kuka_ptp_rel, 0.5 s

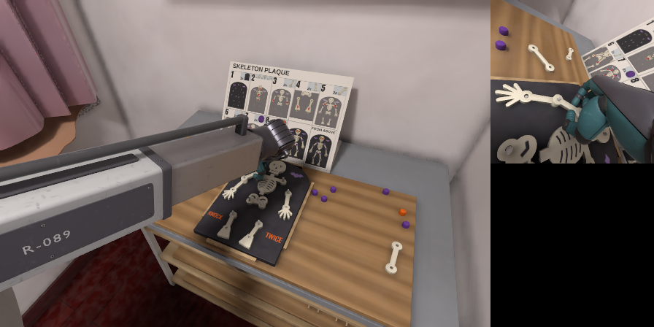R joints -1 74 193 35 -65 -80, 712 117 796, -4 -4 -100, 36 93 -5, 0, tips 18 35 104, 19 60 104, 7 32 74, -8 29 68, -18 31 59. Torso joints 691. Base. Camera 297 -323 1382, 49 57 -66, 72 -69 -6

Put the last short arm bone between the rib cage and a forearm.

PTP_REL {A1 -0.02, A2 0.07, A3 -0.3, A4 -0.02, A5 -0.05, A6 0.06}
GRIP(5.8)
SET_thumb({thumb_x 0.1, thumb_y -6.1, thumb_z 0.6})
SET_index({index_x -0.6, index_y 5.5, index_z 1.3})
SET_middle({middle_x -0.9, middle_y 3.4, middle_z 9.4})
SET_ring({ring_x 0.1, ring_y 0.7, ring_z 4.0})
SET_little({little_x 0.6, little_y -0.2, little_z 7.3})
